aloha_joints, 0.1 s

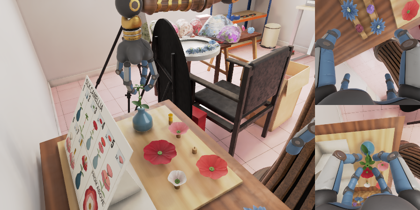R joints -88 -36 99 89 36 -94 -125, 516 -617 212, 0 0 -100, -41 91 0, 50, tips 0 -35 178, 34 0 178, 0 35 178, -34 -1 179. L joints -79 44 86 103 -45 -102 73, 582 28 311, 0 0 -100, 0 -100 0, 195, tips 0 110 179, 110 0 179, 0 -110 179, -110 0 179. Torso joints 678. Camera 939 -42 601, -55 -62 -56, -72 69 -5
[-1.386, 0.768, 1.498, 1.799, -0.787, -1.783, 1.278, 1.00, 0.000, 0.110, 0.179, 0.110, 0.000, 0.179, 0.000, -0.110, 0.179, -0.110, 0.000, 0.179, -1.529, -0.631, 1.736, 1.550, 0.621, -1.646, -2.178, 0.26, 0.000, -0.035, 0.178, 0.034, 0.000, 0.178, 0.000, 0.035, 0.178, -0.034, -0.001, 0.179, 0.678]

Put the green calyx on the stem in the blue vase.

[-1.386, 0.768, 1.498, 1.799, -0.788, -1.783, 1.278, 1.00, 0.000, 0.110, 0.179, 0.110, 0.000, 0.179, 0.000, -0.110, 0.179, -0.110, 0.000, 0.179, -1.528, -0.630, 1.735, 1.549, 0.620, -1.643, -2.180, 0.24, 0.000, -0.035, 0.178, 0.033, 0.000, 0.178, -0.001, 0.033, 0.178, -0.031, 0.000, 0.178, 0.678]
